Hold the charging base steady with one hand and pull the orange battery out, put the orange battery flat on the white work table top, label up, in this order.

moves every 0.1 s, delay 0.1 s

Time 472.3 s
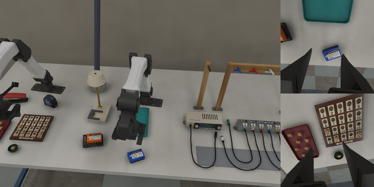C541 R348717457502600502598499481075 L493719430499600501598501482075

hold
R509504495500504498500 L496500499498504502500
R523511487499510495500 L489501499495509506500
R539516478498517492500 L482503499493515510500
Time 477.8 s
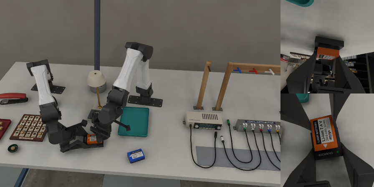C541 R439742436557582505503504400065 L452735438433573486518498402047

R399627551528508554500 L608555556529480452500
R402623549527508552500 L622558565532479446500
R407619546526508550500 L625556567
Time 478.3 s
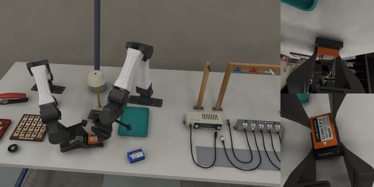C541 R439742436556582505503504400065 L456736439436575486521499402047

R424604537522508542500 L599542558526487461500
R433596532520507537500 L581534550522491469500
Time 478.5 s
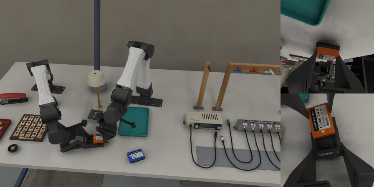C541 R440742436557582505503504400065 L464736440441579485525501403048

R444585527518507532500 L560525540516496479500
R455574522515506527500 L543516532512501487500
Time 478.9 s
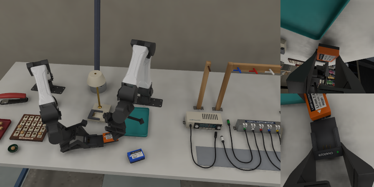C541 R440741436557582504503503400065 L473736443446583486528502404047

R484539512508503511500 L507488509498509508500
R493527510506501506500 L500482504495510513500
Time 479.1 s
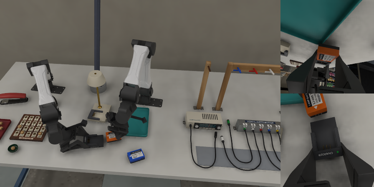C541 R440741436558581504503503400065 L475736444445583488526503403047

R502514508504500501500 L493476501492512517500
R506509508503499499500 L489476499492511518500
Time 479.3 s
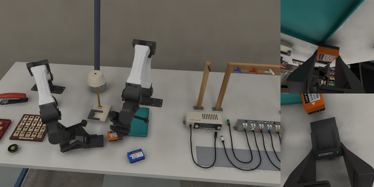C541 R441740436558581504504502400065 L476735444442581488524503403047

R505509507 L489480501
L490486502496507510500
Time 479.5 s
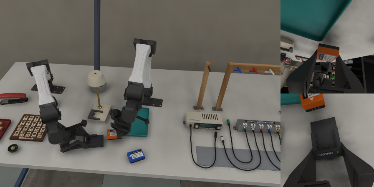C541 R441740436559581504504502400065 L475731443435575488519500402047

hold
R503511506503500500510
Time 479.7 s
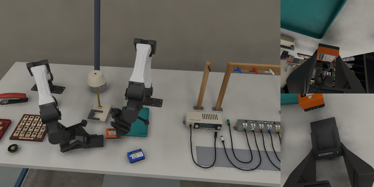C541 R442740436559581504504502400065 L474731443433574489517500401047

L499493491499502500500
L505494473501500494500
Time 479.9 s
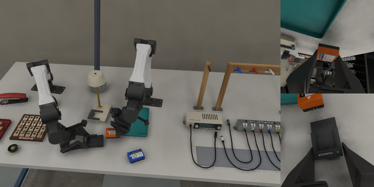C541 R441740437559581505504503400075 L474731443433573489516500401047

R500502504502500500500 L508497461502500490500
R497489502500499499500 L509502455501499489500
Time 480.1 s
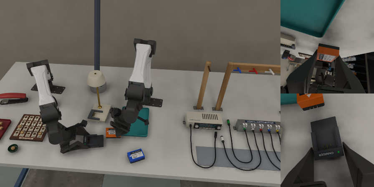C541 R441740437559581505504503400075 L474730442434574490516502401047

R494476501499498498500 L510508463501500490500
R491463500497498498500 L510513475502500491500
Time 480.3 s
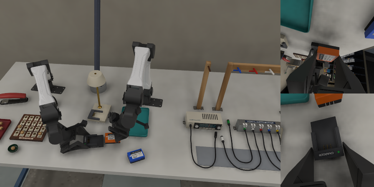C541 R441740437559581505504503400075 L475730432438578489517499401047

R487448499496498497500 L509520481502500493500
R482431496 L508528481500500494500
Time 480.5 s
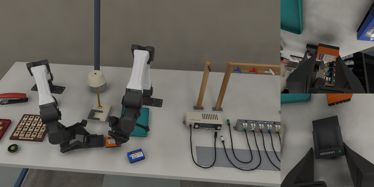C541 R440738438558581506505504400075 L476733430441580491517501401047

R479426495 L506530484498500496500
R480432496 L505529486
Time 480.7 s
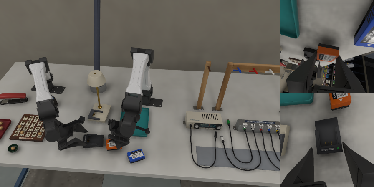C541 R437730436559581504505502400075 L476737429443582493517503402047

R485449501 L503521488
L503515492
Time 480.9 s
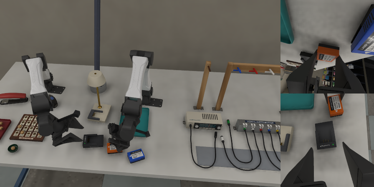C541 R435723434560580501504499400075 L477740427443582492517502401047

R496483508 L503512495
R498488507
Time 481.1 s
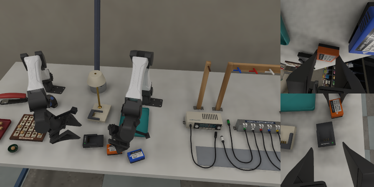C541 R433720435560580502505499400075 L476740426443581489517499401047

L504511499500500498528
hold
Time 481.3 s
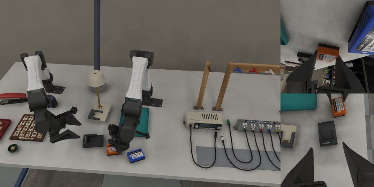C541 R433720436559581504505501400075 L476740426443581489517499401051

hold
hold
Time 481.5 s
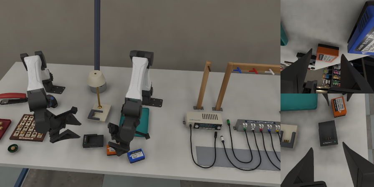C541 R433720436559581504505502400075 L476740425443581489517499401075

hold
L505495502500501500500
L507473505499502502500
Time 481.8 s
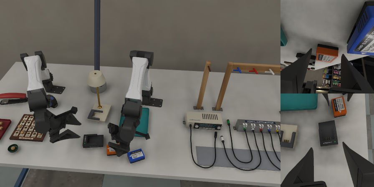C541 R433720436559581504505502400075 L476740425443581489517498401075

L513453506499503503500
L518436507
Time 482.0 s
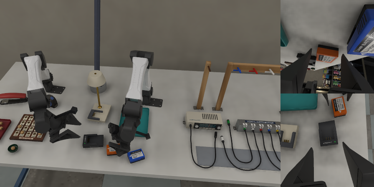C541 R433720436559581504505502400075 L478739427443582491517500401075

L518430503
L516439505
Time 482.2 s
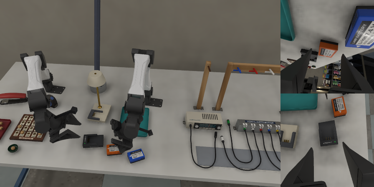C541 R433720436559581504505502400075 L481729425442581487517497402075

L511461511
hold
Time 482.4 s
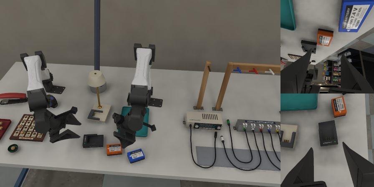C541 R433720436559581504505502400075 L483722424441580485517494402075

L502491513
hold
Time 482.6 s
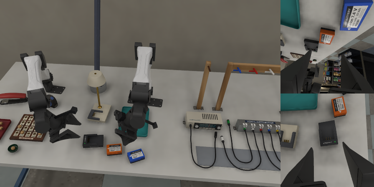C541 R433720436559581504505502400075 L484721426442580488516497401075

hold
L498491500498501502500
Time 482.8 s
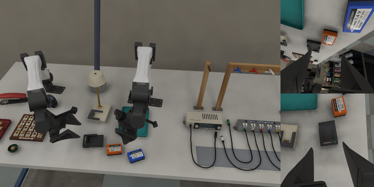C541 R433720436559581504505502400075 L484721428442581490515499401075

hold
hold
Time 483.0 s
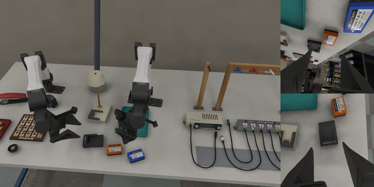C541 R433720436559581504505502400075 L484721428442581490515499401075

hold
hold
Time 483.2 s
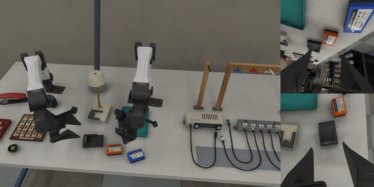C541 R433720436559581504505502400075 L484721428442581490515499401075

hold
hold
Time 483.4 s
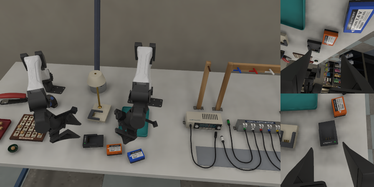C541 R433720436559581504505502400075 L484721428442581490515499401075

hold
hold
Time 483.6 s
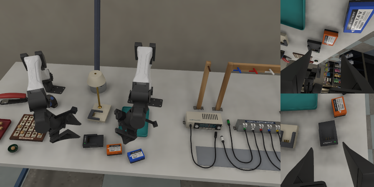C541 R433720436559581504505502400075 L484721428442581490515499401075

done
